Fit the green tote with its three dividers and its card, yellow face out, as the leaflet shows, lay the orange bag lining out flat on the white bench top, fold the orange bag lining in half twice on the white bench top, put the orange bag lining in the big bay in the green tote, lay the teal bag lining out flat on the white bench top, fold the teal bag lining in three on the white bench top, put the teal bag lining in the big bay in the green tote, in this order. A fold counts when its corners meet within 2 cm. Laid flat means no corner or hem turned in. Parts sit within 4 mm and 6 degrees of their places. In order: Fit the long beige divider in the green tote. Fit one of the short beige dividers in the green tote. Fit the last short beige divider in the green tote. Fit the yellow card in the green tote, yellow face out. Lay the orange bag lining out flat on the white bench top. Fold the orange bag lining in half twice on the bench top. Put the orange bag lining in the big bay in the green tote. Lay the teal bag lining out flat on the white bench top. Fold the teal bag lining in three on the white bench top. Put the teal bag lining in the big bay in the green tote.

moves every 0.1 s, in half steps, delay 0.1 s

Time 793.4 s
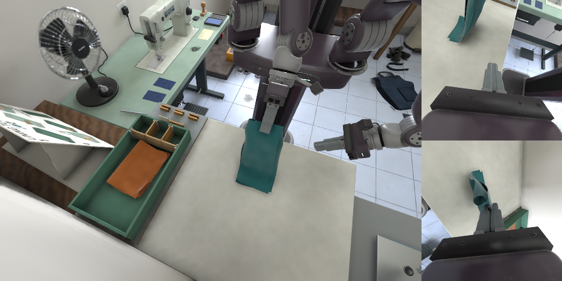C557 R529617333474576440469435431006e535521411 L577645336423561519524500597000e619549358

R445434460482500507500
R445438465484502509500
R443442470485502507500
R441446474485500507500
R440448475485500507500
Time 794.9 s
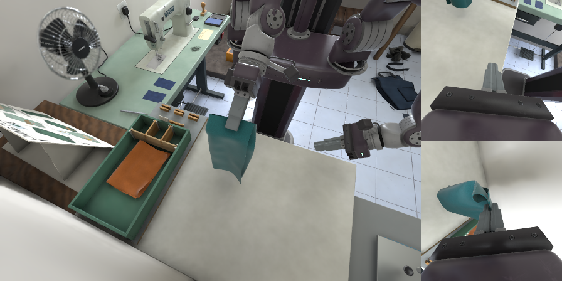C557 R507596320468560427475420445006e527518416 L577645336423561519524500597000e619549358

hold
hold
hold
hold
hold
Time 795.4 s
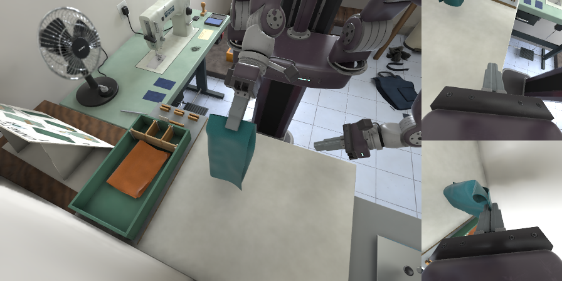C557 R507596320468560427475420445006e527518416 L577645336423561519524500597000e619549358

hold
hold
hold
hold
hold
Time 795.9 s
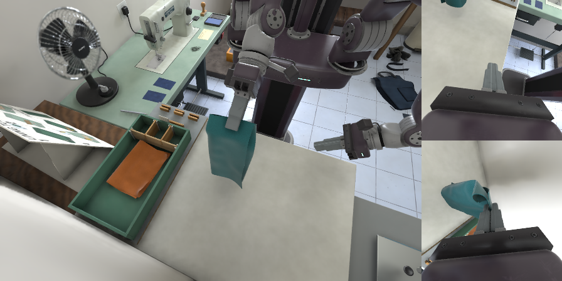C557 R507596320468560427475420445006e527518416 L577645336423561519524500597000e619549358

hold
hold
hold
hold
hold
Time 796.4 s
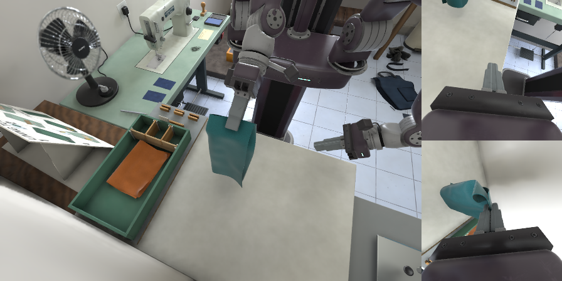C557 R507596320468560427475420445006e527518416 L577645336423561519524500597000e619549358

hold
hold
hold
hold
hold
